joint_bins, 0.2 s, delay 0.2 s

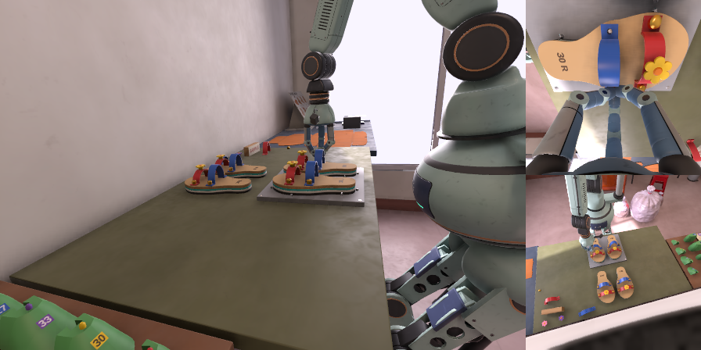R joints 19 18 133 9 21 4, 306 -113 63, 0 0 -100, 86 -52 0, 0, tips 0 -4 144, 6 6 147, -6 6 147. Torso joints 260. Base. Camera 199 699 254, 33 -90 -29, -94 -32 -8

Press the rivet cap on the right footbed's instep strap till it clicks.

134 128 120 129 137 104 50 128 123 129 134 131 130 122 131 129 128 128 128 128
